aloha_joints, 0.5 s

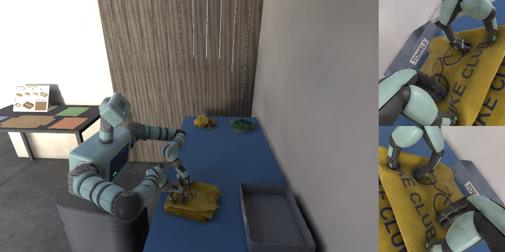R joints 104 53 -92 132 70 -81 115, 442 -43 62, 0 0 -100, 93 37 0, 30, tips 12 19 104, 17 62 105, 4 61 105. L joints 68 52 -55 134 76 -105 100, 443 77 61, 0 0 -100, -93 38 0, 29, tips 12 -20 104, 18 -62 106, 4 -61 105. Torso joints 165. Base. Camera 692 -826 848, -21 88 -42, 98 22 -2
[1.184, 0.908, -0.961, 2.345, 1.319, -1.839, 1.741, 0.36, 0.012, -0.020, 0.104, 0.018, -0.062, 0.106, 0.004, -0.061, 0.105, 1.807, 0.929, -1.610, 2.302, 1.222, -1.418, 2.014, 0.37, 0.012, 0.019, 0.104, 0.017, 0.062, 0.105, 0.004, 0.061, 0.105, 0.165, 0.000, 0.000, 0.000]

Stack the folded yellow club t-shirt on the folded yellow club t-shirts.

[1.191, 0.914, -0.991, 2.435, 1.338, -1.916, 1.863, 0.39, 0.013, -0.016, 0.105, 0.018, -0.060, 0.106, 0.004, -0.061, 0.105, 1.812, 0.924, -1.618, 2.385, 1.221, -1.482, 2.105, 0.37, 0.013, 0.017, 0.104, 0.018, 0.059, 0.105, 0.004, 0.061, 0.106, 0.165, 0.000, 0.000, 0.000]
